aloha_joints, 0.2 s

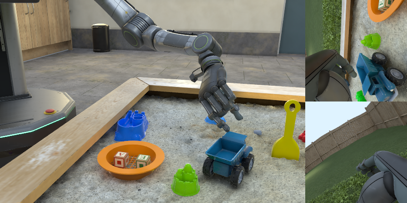R joints -7 43 132 -29 -58 127, 572 -508 664, 97 11 -24, 19 -90 38, 114, tips 18 -13 147, 25 124 148, 5 125 149, -15 125 145, -33 123 122. L joints 23 36 62 71 -46 -108, 755 537 353, 63 31 -71, -40 91 4, 46, tips 18 -12 148, 18 -99 150, 7 -52 88, -12 -48 78, -25 -46 71. Torso joints 343. Camera 1299 -20 658, -83 47 -32, 49 87 0
[0.399, 0.633, 1.077, 1.238, -0.802, -1.883, 0.40, 0.018, -0.012, 0.148, 0.018, -0.099, 0.150, 0.007, -0.052, 0.088, -0.012, -0.048, 0.078, -0.025, -0.046, 0.071, -0.123, 0.751, 2.307, -0.511, -1.004, 2.214, 1.00, 0.018, -0.013, 0.147, 0.025, 0.124, 0.148, 0.005, 0.125, 0.149, -0.015, 0.125, 0.145, -0.033, 0.123, 0.122, 0.343]

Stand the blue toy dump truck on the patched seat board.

[0.388, 0.610, 1.140, 1.146, -0.814, -1.803, 0.40, 0.018, -0.011, 0.148, 0.018, -0.099, 0.150, 0.007, -0.052, 0.089, -0.012, -0.048, 0.078, -0.025, -0.046, 0.071, -0.123, 0.751, 2.307, -0.510, -1.004, 2.214, 1.00, 0.018, -0.013, 0.147, 0.025, 0.124, 0.148, 0.005, 0.125, 0.149, -0.015, 0.125, 0.145, -0.033, 0.123, 0.122, 0.343]
